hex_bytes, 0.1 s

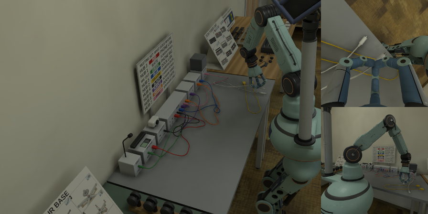R 524 1098 1801, 30 94 -15, -14 -11 -98, 1, tips 0 -8 133, 6 4 129, -8 7 134. Base. Camera 1977, -5 55 83, 100 9 0

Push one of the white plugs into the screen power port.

7C981278E82678E934FFF800800800800800800800800800800800800
